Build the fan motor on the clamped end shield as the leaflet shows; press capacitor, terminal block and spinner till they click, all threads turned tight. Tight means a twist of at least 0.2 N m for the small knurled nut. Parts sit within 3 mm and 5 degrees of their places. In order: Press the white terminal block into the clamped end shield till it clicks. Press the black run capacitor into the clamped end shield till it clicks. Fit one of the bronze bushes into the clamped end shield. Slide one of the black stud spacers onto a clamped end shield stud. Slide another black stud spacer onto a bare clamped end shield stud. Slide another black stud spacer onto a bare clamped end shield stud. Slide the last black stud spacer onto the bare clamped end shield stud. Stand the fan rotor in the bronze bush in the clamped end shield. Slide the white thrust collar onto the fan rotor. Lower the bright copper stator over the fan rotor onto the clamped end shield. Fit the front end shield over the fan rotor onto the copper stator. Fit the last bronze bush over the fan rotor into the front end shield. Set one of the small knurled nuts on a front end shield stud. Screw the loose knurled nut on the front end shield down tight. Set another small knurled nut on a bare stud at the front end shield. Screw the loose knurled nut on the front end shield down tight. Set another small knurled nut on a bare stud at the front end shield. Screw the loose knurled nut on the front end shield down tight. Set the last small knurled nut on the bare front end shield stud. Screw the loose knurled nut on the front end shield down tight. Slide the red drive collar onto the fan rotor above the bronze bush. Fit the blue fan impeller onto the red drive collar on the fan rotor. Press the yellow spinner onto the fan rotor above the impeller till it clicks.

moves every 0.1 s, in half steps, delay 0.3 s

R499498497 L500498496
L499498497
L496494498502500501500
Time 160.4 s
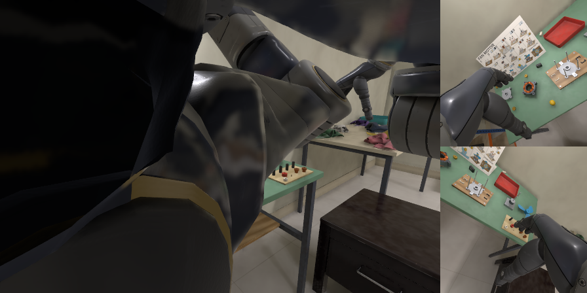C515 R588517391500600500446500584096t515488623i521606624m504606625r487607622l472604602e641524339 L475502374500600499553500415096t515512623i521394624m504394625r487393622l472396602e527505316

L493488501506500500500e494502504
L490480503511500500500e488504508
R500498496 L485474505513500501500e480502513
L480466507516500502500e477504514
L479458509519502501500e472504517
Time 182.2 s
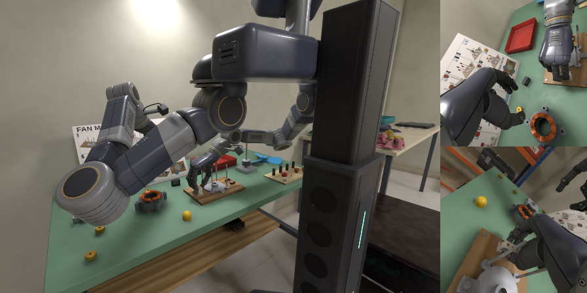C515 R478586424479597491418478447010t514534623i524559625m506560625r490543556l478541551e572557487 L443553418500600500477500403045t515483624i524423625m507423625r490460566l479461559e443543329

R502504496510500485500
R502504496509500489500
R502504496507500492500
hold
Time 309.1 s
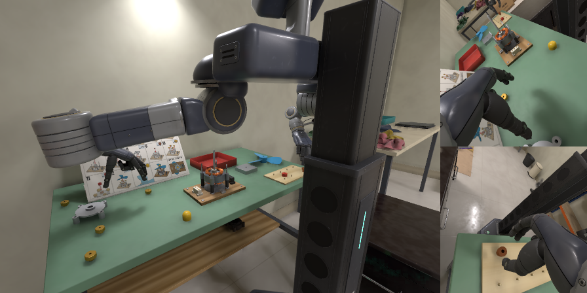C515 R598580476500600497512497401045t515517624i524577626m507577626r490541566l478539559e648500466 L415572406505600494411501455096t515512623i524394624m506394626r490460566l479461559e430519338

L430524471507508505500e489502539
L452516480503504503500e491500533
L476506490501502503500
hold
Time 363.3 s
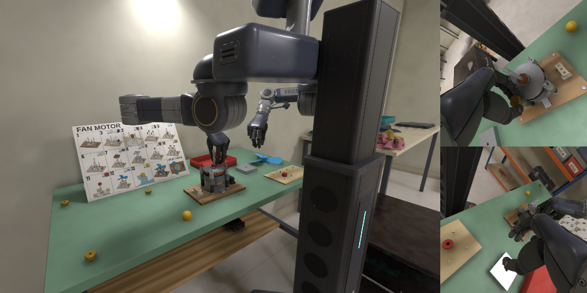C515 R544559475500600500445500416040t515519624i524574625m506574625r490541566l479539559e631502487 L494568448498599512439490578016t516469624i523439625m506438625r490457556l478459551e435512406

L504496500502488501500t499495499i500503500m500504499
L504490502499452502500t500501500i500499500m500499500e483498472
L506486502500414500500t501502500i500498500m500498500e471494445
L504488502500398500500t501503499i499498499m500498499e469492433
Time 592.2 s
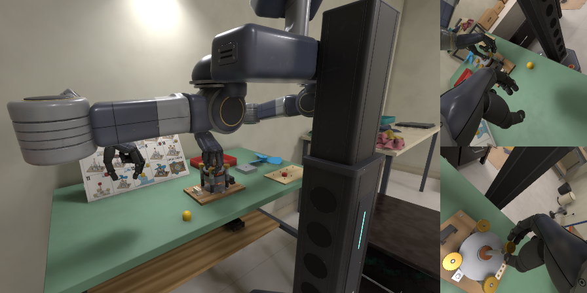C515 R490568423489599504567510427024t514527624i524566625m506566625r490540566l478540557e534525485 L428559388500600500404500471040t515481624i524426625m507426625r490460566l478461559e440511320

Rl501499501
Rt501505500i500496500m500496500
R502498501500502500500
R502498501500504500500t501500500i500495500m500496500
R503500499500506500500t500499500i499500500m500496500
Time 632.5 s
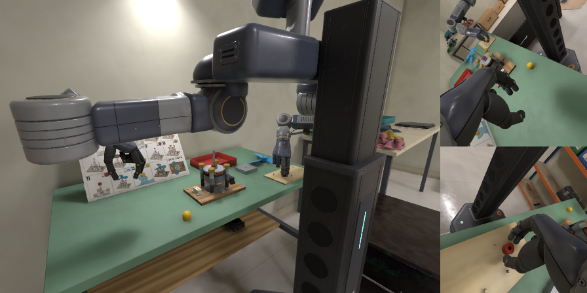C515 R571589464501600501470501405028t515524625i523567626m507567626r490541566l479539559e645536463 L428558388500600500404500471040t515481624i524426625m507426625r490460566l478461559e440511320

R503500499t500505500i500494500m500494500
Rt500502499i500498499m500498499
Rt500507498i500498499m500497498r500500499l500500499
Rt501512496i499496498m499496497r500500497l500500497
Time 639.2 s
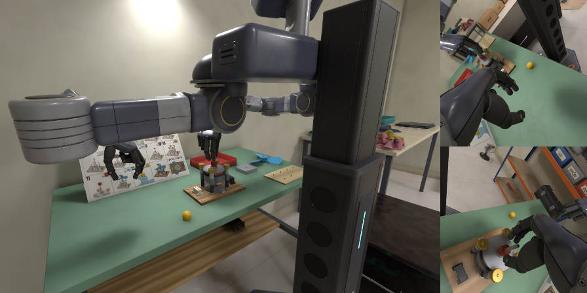C515 R492560436499600500468499405031t515524625i524569626m506570626r490541564l478539557e563519501 L428558388500600500404500471040t515481624i524426625m507426625r490460566l478461559e440511320

R540450546500524500500l501500502
R551476560500530500500e589488515
R555504566500534500500e600504508
R555522568500536500500e606512500
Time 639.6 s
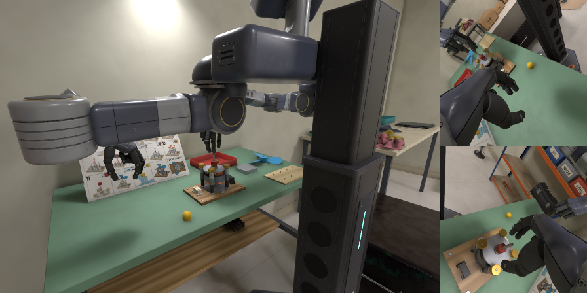C515 R495550440499600500461500408053t515513625i524581626m506581626r490540566l478539559e566514503 L428559388500600500404500471040t515481624i524426625m507426625r490460566l478461559e440511320

R555526568500534500500e605516491
R555526568501534498500e604518484
R555528568501536498500e600520476
R555528568501536498500e594516469
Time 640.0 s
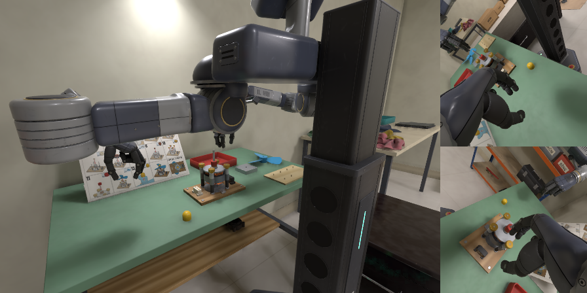C515 R507552454499600500438499421054t515512625i524581626m506581626r490540566l479539560e588515505 L428558388500600500404500471040t515481624i524426625m507426625r490460566l478461559e440511320

R555526568500534500500e589516463
R553526567500534500500e584514458
R553526567500534500500e572514456
R555526566501534498500e566514454
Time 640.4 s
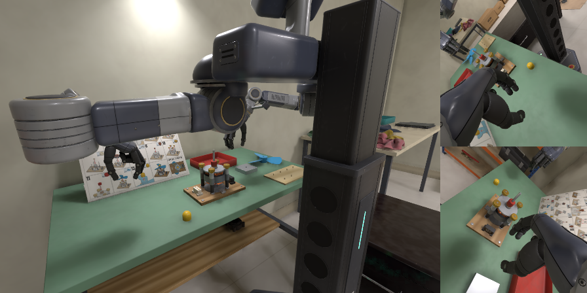C515 R519558469500600500420500441054t515512625i524581626m506581626r490540566l479539560e611519499 L428558388500600500404500471040t515481624i524426625m507426625r490460566l478461559e440511320

R555526568501536498500e558516452
R553526567500536500500e554510453
R553526567502534501500
R555526568501534498500
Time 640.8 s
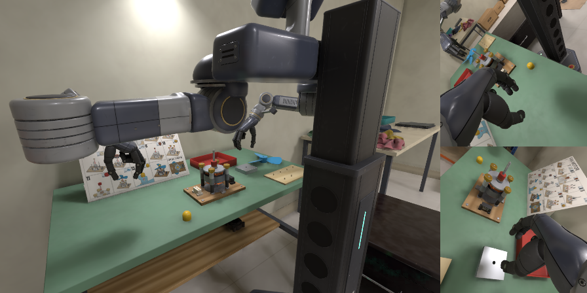C515 R530564484500600500407500464054t515512625i524581626m506581626r490540566l479539560e628522489 L428558388500600500404500471040t515481624i524426625m507426625r490460566l478461559e440511320

R555526568501536498500
R555526568501536498500e528508464
R554526565500534500500e522508468
R553526567500534500500e518508473
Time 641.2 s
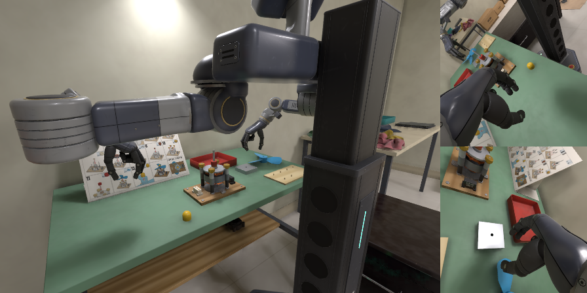C515 R542570499500600500400500490054t515512625i524581626m506581626r490540566l479539560e638525478 L428558388500600500404500471040t515481624i524426625m507426625r490460566l478461559e440511320

R552526564500534500500e513506477
R542520551503528499500
R529514535503518499500
R515506517500508500500
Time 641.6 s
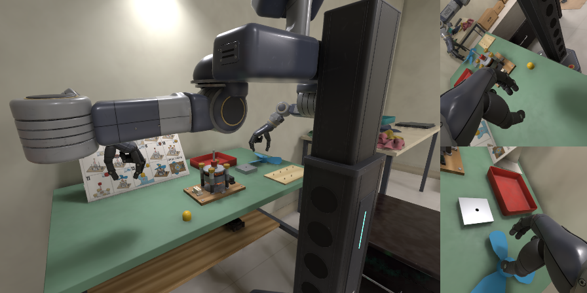C515 R554576514500600499401500517054t515512625i524581626m506581626r490540566l479539560e643528471 L428558388500600500404500471040t515481624i524426625m507426625r490460566l478461559e440511320

R506500502500502500500
hold
hold
hold
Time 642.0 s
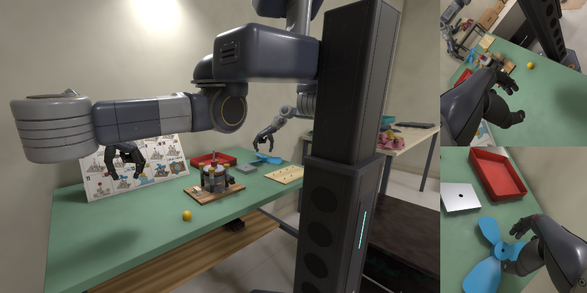C515 R559579521500600499404500528054t515512625i524581626m506581626r490540566l479539560e645529468 L428558388500600500404500471040t515481624i524426625m507426625r490460566l478461559e440511320

hold
R499500497
hold
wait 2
R500512500
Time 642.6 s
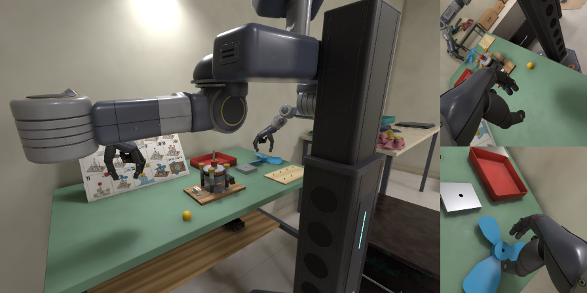C515 R559579521500600500404500528054t515512625i524581626m506581626r490540566l479539560e645529468 L428558388500600500404500471040t515481624i524426625m507426625r490460566l478461559e440511320

R499526502500502500500
R499532502
R500532500
R501530498e496510500
R503524499
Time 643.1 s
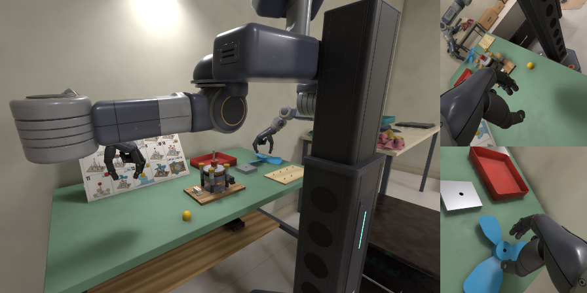C515 R558581521500600499404501529054t515512625i524581626m506581626r490540566l479539560e644530468 L428558388500600500404500471040t515481624i524426625m507426625r490460566l478461559e440511320

R503514499
hold
hold
Rt500506500i500495500m500494500
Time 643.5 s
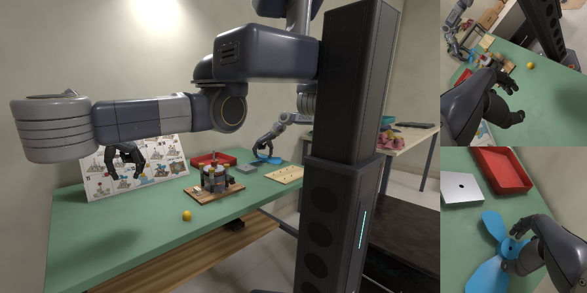C515 R558588521500600499404501529054t515512625i524581626m506581626r490540566l479539560e644533468 L428558388500600500404500471040t515481624i524426625m507426625r490460566l478461559e440511320

hold
Ri500494500m500494500
Rt500505500i500494500m500494500
Ri500494500m500494500
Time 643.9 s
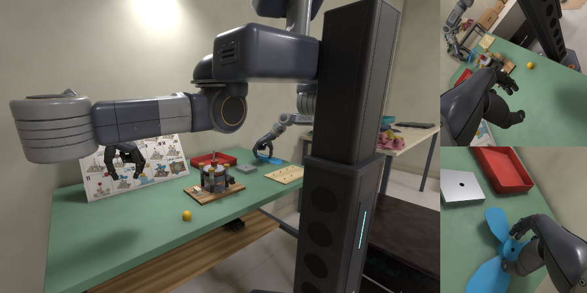C515 R558588521501600499404501529050t515513625i524579626m506578626r490540566l479539560e644533468 L428558388500600500404500471040t515481624i524426625m507426625r490460566l478461559e440511320

Rt500505500i500493500m500494500
Rt500506499i500493499m500499499
Rt500501499i500492499
Rt501507499i499496499m500496499l500500499
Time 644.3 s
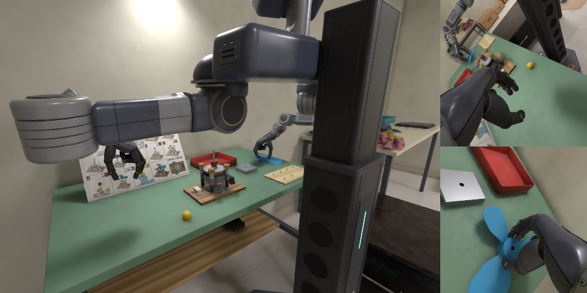C515 R558588521501600500404501529040t515517625i524572626m506572626r490540566l479539560e644533468 L428558388500600500404500471040t515481624i524426625m507426625r490460566l478461559e440511320

Rt501514498i499494498m500492498r500500497l500500498
Rt502521496i498492497m500490497l500500497
Rt502517497i499493498m500493498r500500497
R501488498t502517497i499492499r500500497l501501497
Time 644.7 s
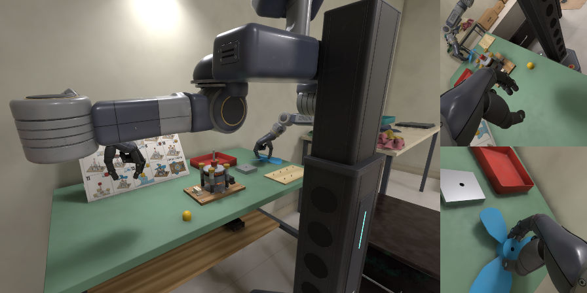C515 R558589521501600500404501529037t515517624i524569626m506570625r490540566l479539559e644533468 L428558388500600500404500471040t515481624i524426625m507426625r490460566l478461559e440511320

R501464498m499493498
R494438489500496500500i499492498m499492498r500500497l501501498
R479422472500490500500r500500497l500500498e504456517
R464426451500484500500
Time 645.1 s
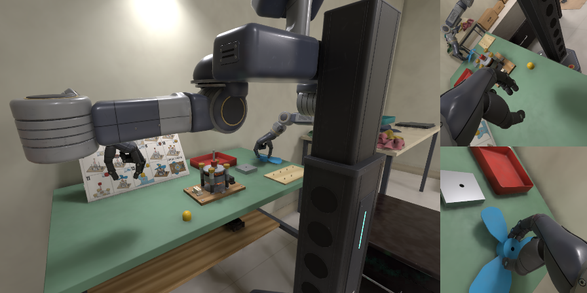C515 R558587521501600500404501529036t515519624i524569626m507569625r490540561l479540556e644533468 L428558388500600500404500471040t515481624i524426625m507426625r490460566l478461559e440511320

R450444432500476500500t502517497r499501497l500500498
R441458422500472500500t502518496i499491498m500492497
R440462419500472500500t502519496l500501498e477480536
R440464419500472500500m500491497r500501499e473478541
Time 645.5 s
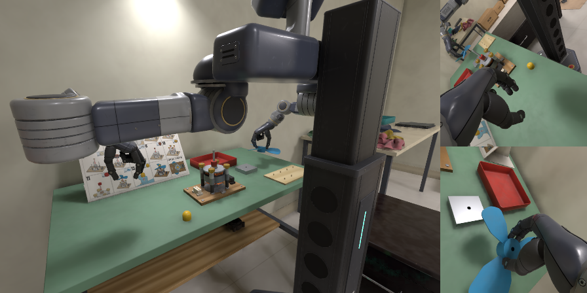C515 R552571513501600500402501520035t515519624i524569625m506569626r491540558l479540553e644525470 L428558388500600500404500471040t515481624i524426625m507426625r490460566l478461559e440511320

R441464418500470500500l500501499e463476548
R441464418499470502500e454480550
R440462419499472502500r500502499e448478552
R440462419497472501500e432474556
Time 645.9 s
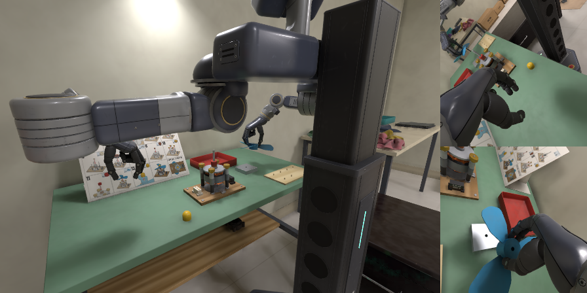C515 R539563496501600501400501498035t515519624i524569625m506569626r490542556l478541551e640521478 L428558388500600500404500471040t515481624i524426625m507426625r490460566l478461559e440511320

R440464419498472499500e423472557
R441464418500470500500e415474554
R441464418499470502500e407472549
R440462419499472502500e401472542
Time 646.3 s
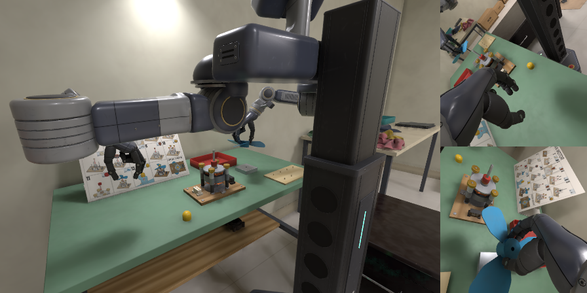C515 R525555478501600500403501476035t515519624i524569625m506569626r490543556l478541551e628516490 L428558388500600500404500471040t515481624i524426625m507426625r490460566l478461559e440511320

R440462419499472502500e391474534
R441464418499472502500e389470524
R442464420499472502500e384474514
R442468420500472500500e384474505
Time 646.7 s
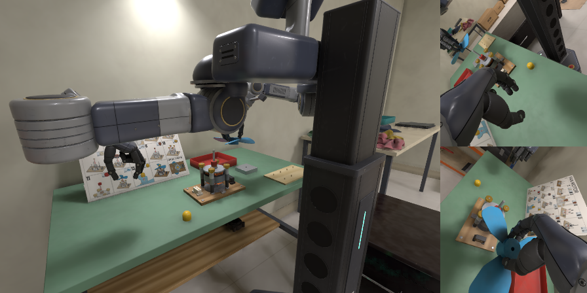C515 R511547461501600501411501455035t515519624i524569625m506569626r490543556l478541551e607509501 L428558388500600500404500471040t515481624i524426625m507426625r490460566l478461559e440511320

R442478420499472502500e386484495
R453498436499476502500e411500492
R476524462499486502500e451512493
R494532487
